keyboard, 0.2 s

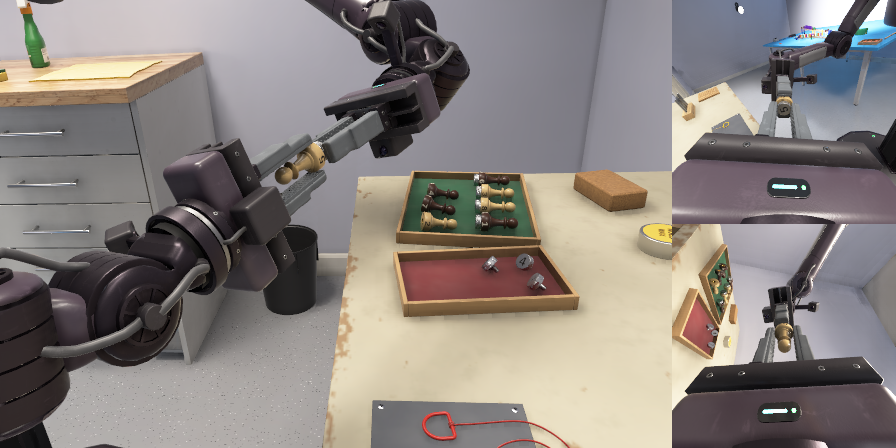R -37 157 463, 56 -16 81, -30 -95 2, 26. L -18 153 487, -61 16 -78, -73 28 63, 19. Camera 350, -2 43 90, 100 5 0

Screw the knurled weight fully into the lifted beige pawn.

R> x26 L> z12
